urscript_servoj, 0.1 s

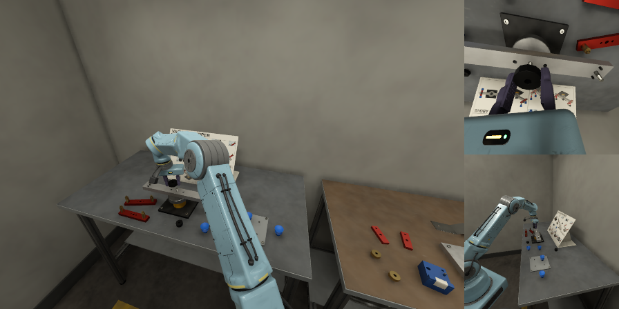R joints 15 46 23 66 -42 85 16, 685 -39 153, -1 0 -100, 55 83 -1, 40. Torso joints 500. Base. Camera 11 129 663, 68 -54 -50, -62 -79 0
servoj([0.2619, 0.8059, 0.4034, 1.1567, -0.7350, 1.4820, 0.2868])
rq_move(115)
set_torso([0.500])
set_base([0.000, 0.000, 0.0000])

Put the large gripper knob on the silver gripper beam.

servoj([0.2886, 0.8288, 0.4247, 1.1500, -0.7514, 1.4673, 0.1394])
rq_move(147)
set_base([0.000, 0.000, 0.0001])
